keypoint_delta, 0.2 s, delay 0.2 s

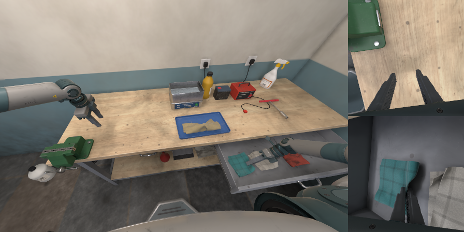R 514 811 288, -52 85 -8, 84 53 12, 5. L -457 549 451, -2 99 14, -14 -14 98, 50. Base. Head -8 48. Camera 1581, 0 75 67, 100 0 0

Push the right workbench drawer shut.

R494498500486490498515508502 L500500500500500500500500500 B500500500
